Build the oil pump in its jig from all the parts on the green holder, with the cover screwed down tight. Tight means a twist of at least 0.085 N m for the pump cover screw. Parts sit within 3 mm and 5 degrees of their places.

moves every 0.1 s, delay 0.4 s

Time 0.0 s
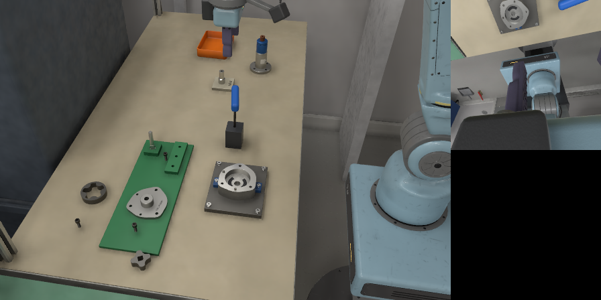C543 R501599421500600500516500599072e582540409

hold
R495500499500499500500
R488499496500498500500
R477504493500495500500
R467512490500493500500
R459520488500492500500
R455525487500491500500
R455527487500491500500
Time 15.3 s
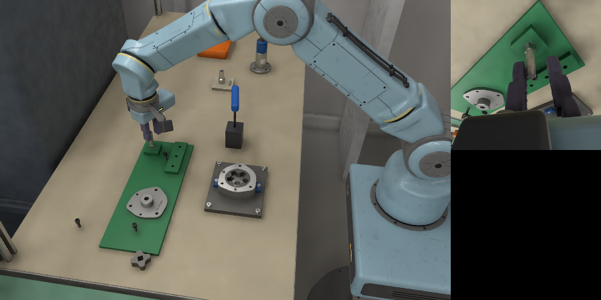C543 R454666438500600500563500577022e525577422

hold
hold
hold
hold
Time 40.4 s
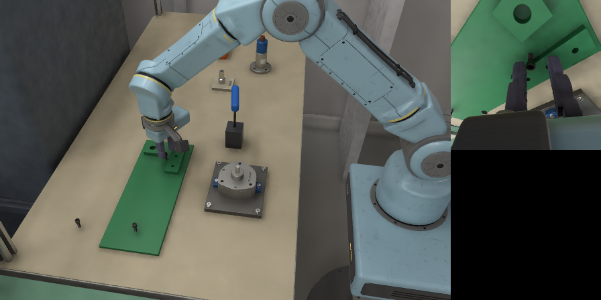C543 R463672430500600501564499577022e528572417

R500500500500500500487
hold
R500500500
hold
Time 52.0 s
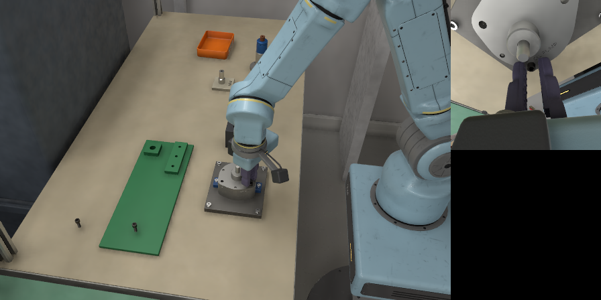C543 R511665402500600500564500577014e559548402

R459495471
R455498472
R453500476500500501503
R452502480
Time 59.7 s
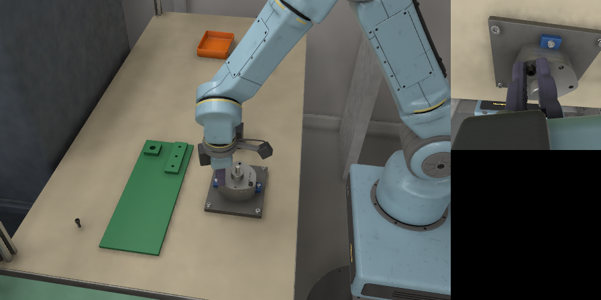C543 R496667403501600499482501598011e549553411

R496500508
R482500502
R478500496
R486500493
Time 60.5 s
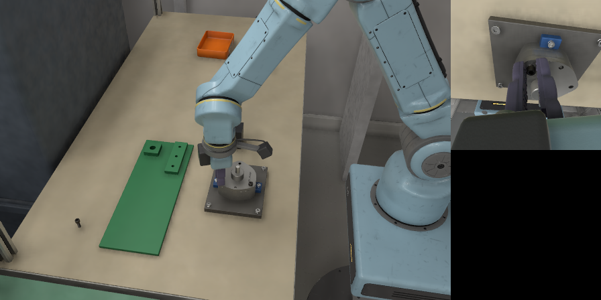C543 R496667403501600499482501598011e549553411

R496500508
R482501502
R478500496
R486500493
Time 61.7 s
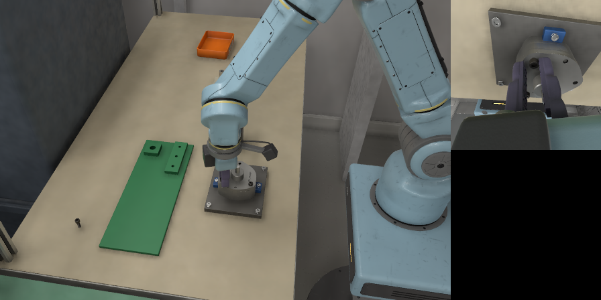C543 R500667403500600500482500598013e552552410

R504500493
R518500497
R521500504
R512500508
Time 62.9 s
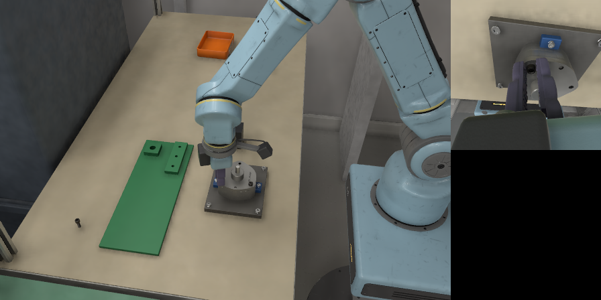C543 R496667403501600499482501598011e549553411

R496500507
R482500503
R479500497
R487500493
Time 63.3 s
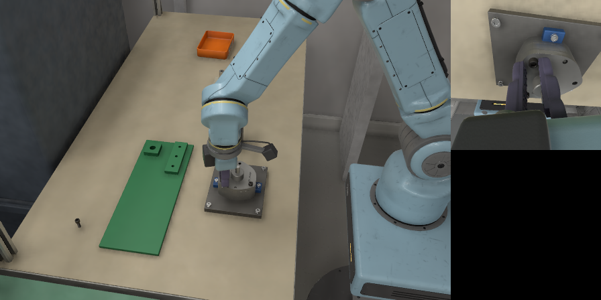C543 R500667403499600500482500598013e552552410

R503500493
R518500497
R519500503
R508500504
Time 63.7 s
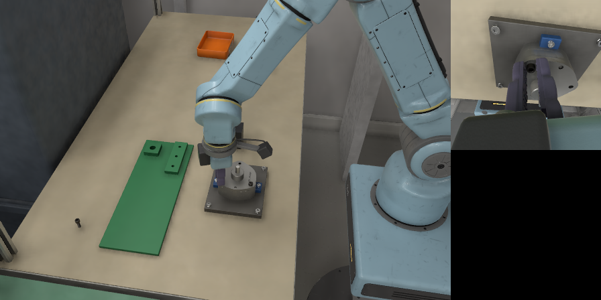C543 R496667403501600499482501598011e549553411

R497501503
hold
hold
hold
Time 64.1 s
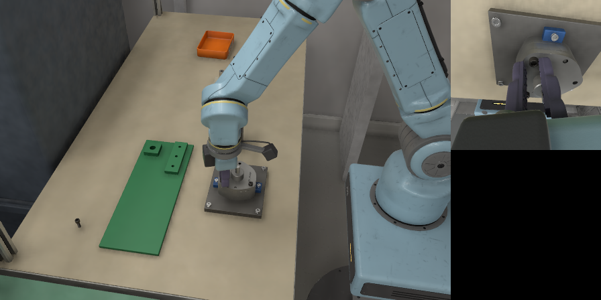C543 R500666403500600500482500598014e552552410

R500498500
R499495500500500500506
R495489499
R489485497500499501504
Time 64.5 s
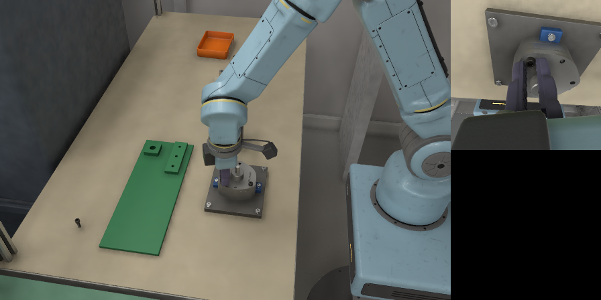C543 R499667403500600500482500598011e551552410

R474486492499498502500
R457490488499497502500
R446495485499496503500
R443497484499496504503
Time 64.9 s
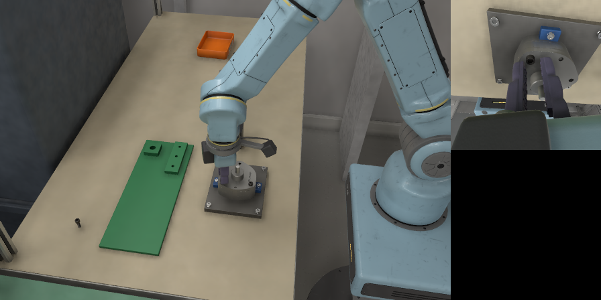C543 R498664403500600500482500598017e552552410

R443499484499496504500
R442502484499496504503
R442503483499496504500
R441504483499496504500
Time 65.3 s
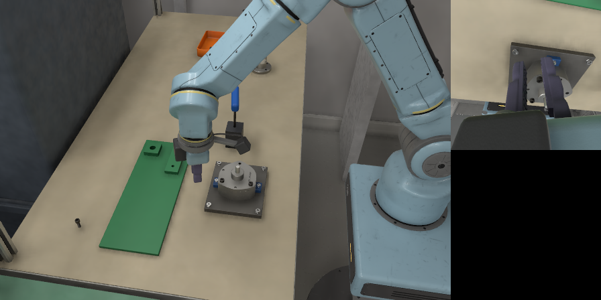C543 R482660398497600499478501598016e546556409

R441506484499496505500
R442509484499496505500
R448512486499497504500
R455513487499497503504
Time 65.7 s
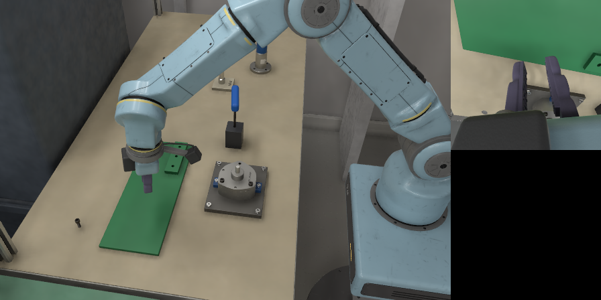C543 R457660391492600497472501596020e531568406

R469514491499498503500
R482513495
R493507499
hold
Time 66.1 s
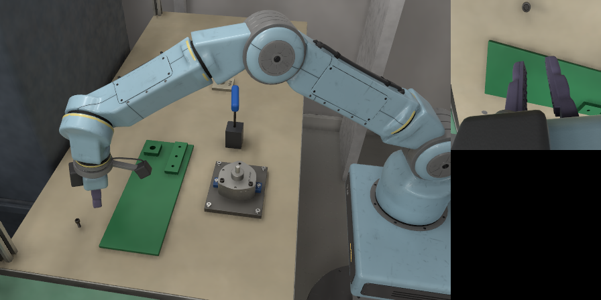C543 R433663384486599495467500594020e517587402

R500500500
hold
R499500500500500500503
R500500500500500500503
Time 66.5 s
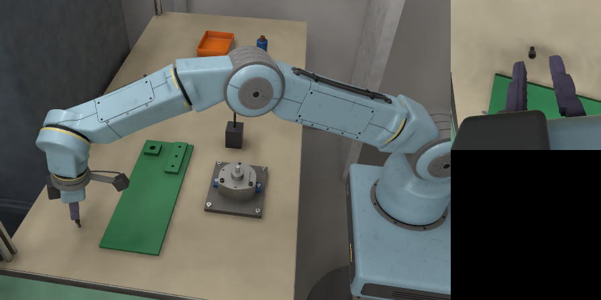C543 R424668381484599494465500594024e511598399

R500500500500500500495
hold
hold
R500507501
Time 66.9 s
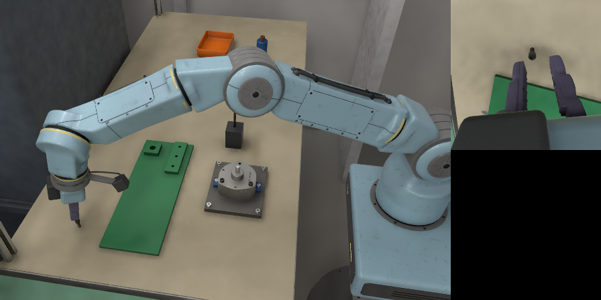C543 R424668381484598494465500594027e511598399

R500514501
R500516501
R500512501
R500507501
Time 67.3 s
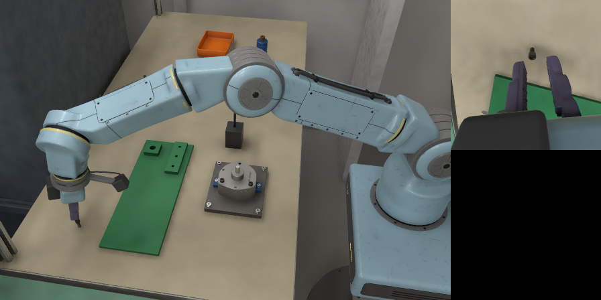C543 R424668381484598494465500594022e511598399

hold
hold
R500499500501500500491
hold
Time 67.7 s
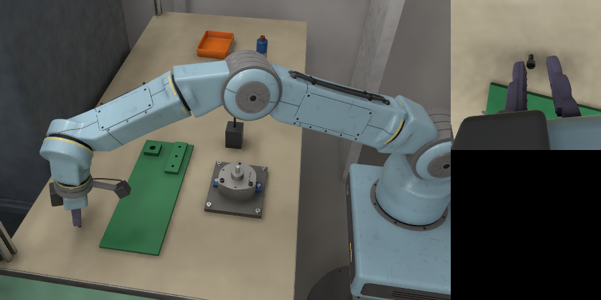C543 R424674382484598494465500594022e510601400

R500500500
hold
R500500500500500500487
R500500500
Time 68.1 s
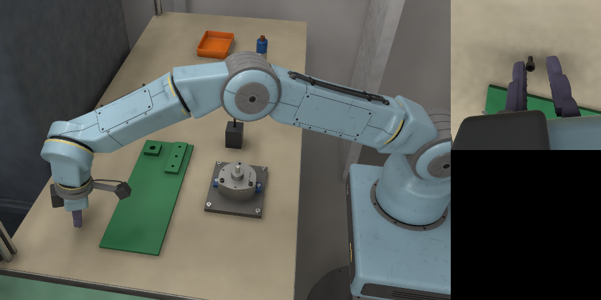C543 R424674382484599494465500594019e509601400

hold
hold
hold
hold
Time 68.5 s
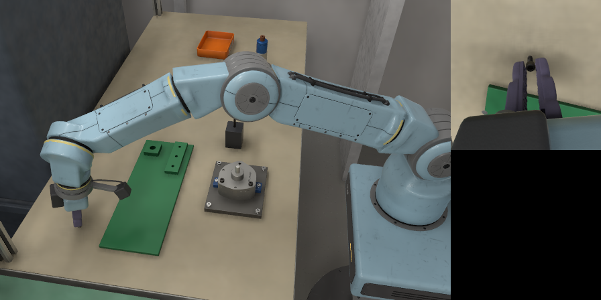C543 R424674382484599494465500594009e509601399

R503492501
R508485504
R520480509
R532481514
R543482517
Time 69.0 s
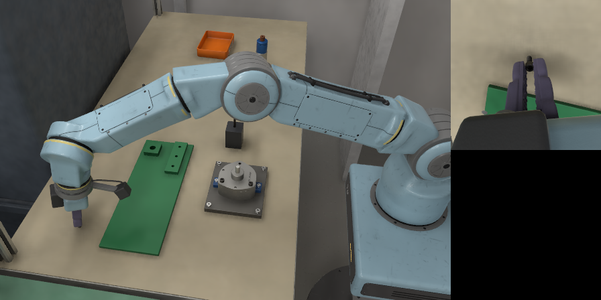C543 R424674382484599494465500594008e509601399

R548486520
R549489520500499499500
R550490521500497499500
R550491521500493499500
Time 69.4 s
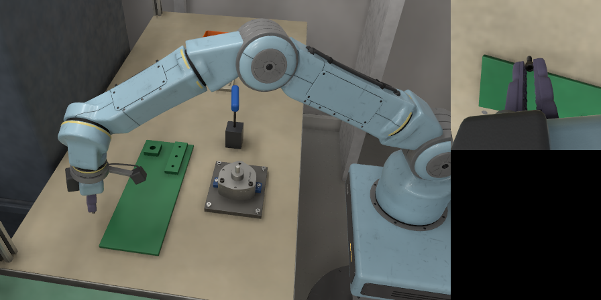C543 R434666386483598494465499594008e516588403

R550493521500489499500
R550494521500485499500
R550495520501482499500
R550496520501480499500
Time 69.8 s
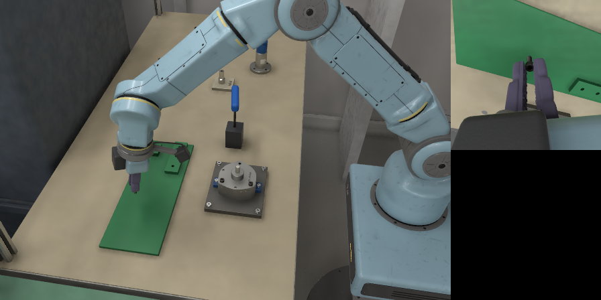C543 R455661396484598494462500593008e530569410

R550497520500477499500
R551499520500474499500e533486525
R550501520499473500500
R545503518499475500500
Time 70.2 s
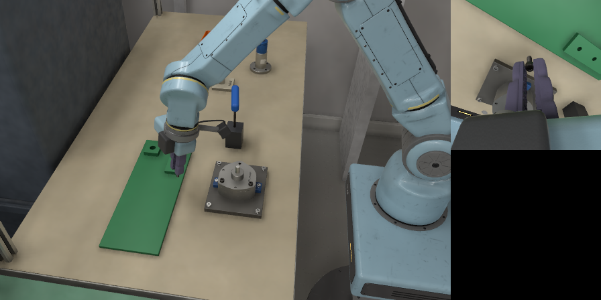C543 R477659405486599491441499581008e545557419

R537504515499477500500
R526506510499483500500
R515507507499490500500
R506505503
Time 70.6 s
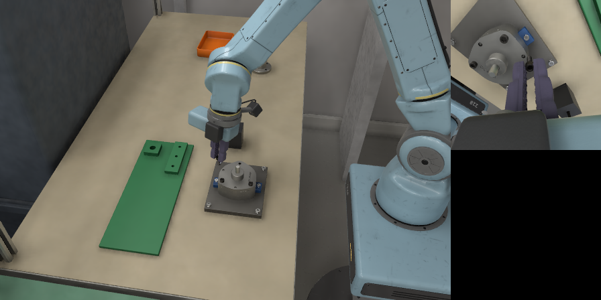C543 R499658414491599487415499553008e560551429

R502502501500499500500
hold
hold
R499502500501500500500
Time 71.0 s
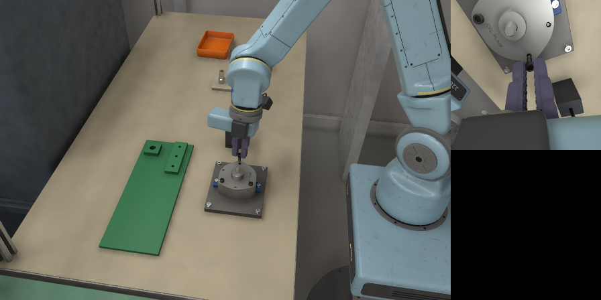C543 R508661418494598484406499534008e566549434

R499505500502500501500
R499507499
R499508500500500501500
R500508500
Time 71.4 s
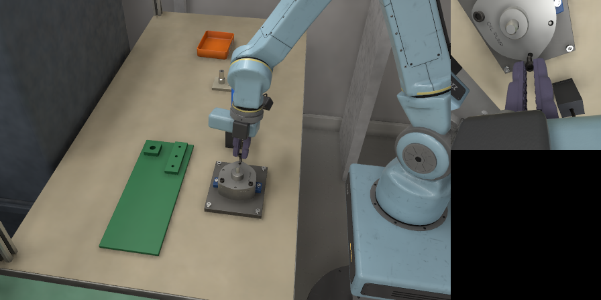C543 R509661418493598484406499533008e566549435

R500508500
R500505500
hold
hold
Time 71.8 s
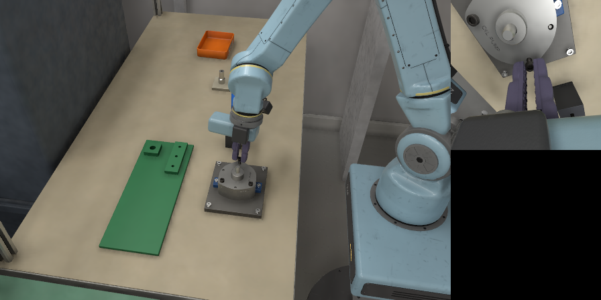C543 R508664418492599485406498533008e564550435

R500500500
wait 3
R500500500500500500515
hold
R500501501503500498500
R501503502510500494489
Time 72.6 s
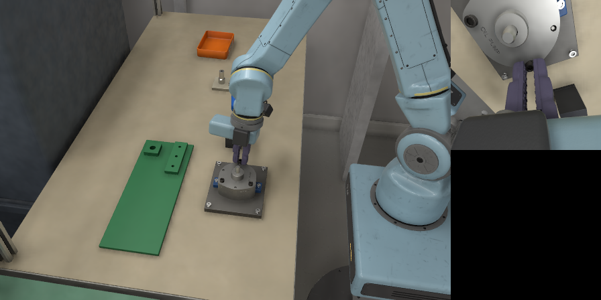C543 R509665418492599485406498533008e563551435

R501504504514500493500
R500503507510500496500
R498501507
R493500496
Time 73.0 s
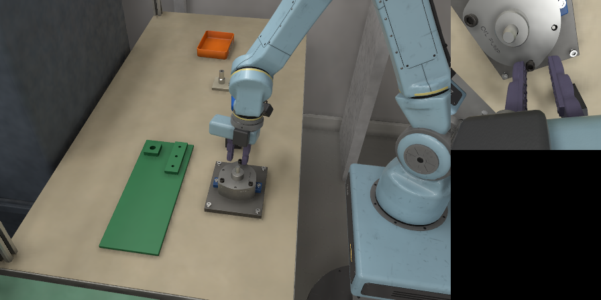C543 R509666418494599487406498533023e562551434

R491500485
R497500484
R505500495
R511500510500500500500
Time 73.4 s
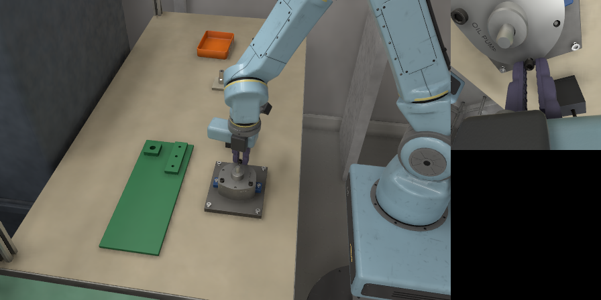C543 R509667420500600500406500533011e559551427

R509500519
R502500517
R494500506
R489500490
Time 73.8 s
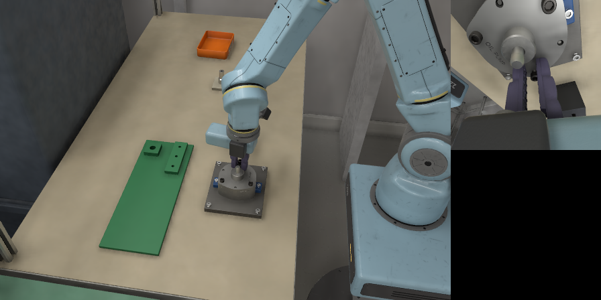C543 R509667415499600500406499533013e558550425

R492500481
R496500479
R504500493
R511500511
